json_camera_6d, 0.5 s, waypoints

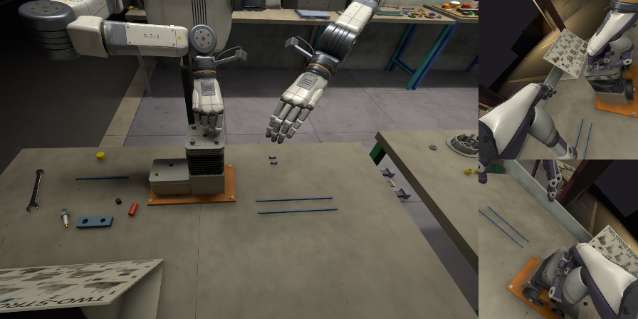R -69 -87 647, -5 69 72, 21 71 -67, 9, tips 17 29 106, 18 65 108, 6 43 74, -10 40 66, -21 39 60. L 116 -83 578, -16 77 61, 63 -40 67, 96, tips 15 19 119, 21 -112 121, 4 -112 122, -12 -113 118, -28 -111 98. Base. Camera 626, 5 -69 -72
{"right": {"position": [-0.069, -0.087, 0.647], "rotation": [0.977, -0.118, 0.179, 0.209, 0.712, -0.670], "gripper": 0.009, "thumb": [0.017, 0.029, 0.106], "index": [0.018, 0.065, 0.108], "middle": [0.006, 0.043, 0.074], "ring": [-0.010, 0.040, 0.066], "little": [-0.021, 0.039, 0.060]}, "left": {"position": [0.116, -0.083, 0.578], "rotation": [-0.761, -0.492, 0.422, 0.628, -0.401, 0.667], "gripper": 0.096, "thumb": [0.015, 0.019, 0.119], "index": [0.021, -0.112, 0.121], "middle": [0.004, -0.112, 0.122], "ring": [-0.012, -0.113, 0.118], "little": [-0.028, -0.111, 0.098]}, "base": [0.000, 0.000, 0.000]}

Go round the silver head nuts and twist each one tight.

{"right": {"position": [-0.068, -0.086, 0.646], "rotation": [0.564, -0.579, 0.589, 0.825, 0.434, -0.363], "gripper": 0.010, "thumb": [0.017, 0.030, 0.106], "index": [0.017, 0.064, 0.108], "middle": [0.006, 0.043, 0.074], "ring": [-0.010, 0.040, 0.065], "little": [-0.021, 0.039, 0.060]}, "left": {"position": [0.116, -0.083, 0.578], "rotation": [-0.761, -0.492, 0.422, 0.628, -0.401, 0.667], "gripper": 0.096, "thumb": [0.015, 0.019, 0.119], "index": [0.021, -0.112, 0.121], "middle": [0.004, -0.112, 0.122], "ring": [-0.012, -0.113, 0.118], "little": [-0.028, -0.110, 0.098]}, "base": [0.000, 0.000, 0.000]}
